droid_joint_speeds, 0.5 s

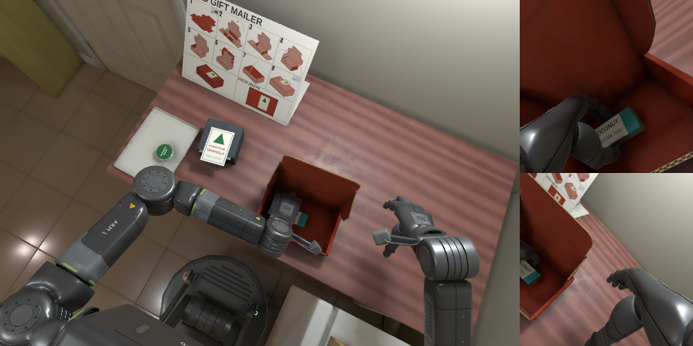R joints 73 61 -50 97 77 -89 18, 487 -341 1127, -17 -1 -99, 96 22 -17, 96, tips 15 -12 123, 21 105 124, 4 106 126, -13 107 121, -28 104 102. L joints 71 -1 -92 86 34 -89 93, 454 -117 927, 0 0 -100, -100 -6 0, 46, tips 15 -16 125, 24 -77 126, 6 -77 125, -10 -41 62, -22 -40 56. Torso joints 370. Base. Camera 273 -99 1870, 26 12 -96, 44 -90 1

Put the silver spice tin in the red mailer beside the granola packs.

[0.00, 0.00, 0.00, 0.00, 0.00, 0.00, 0.00, 0.00, 0.000, 0.000, 0.000, 0.000, 0.000, 0.000, 0.000, 0.000, 0.000, 0.000, 0.000, 0.000, 0.000, 0.000, 0.000, 0.00, 0.00, 0.00, 0.00, 0.00, 0.00, 0.00, 0.43, 0.000, 0.000, 0.000, 0.000, -0.002, 0.000, 0.000, -0.002, 0.000, 0.000, -0.001, 0.007, 0.001, 0.002, 0.007, 0.000, 0.000, 0.000, 0.000]
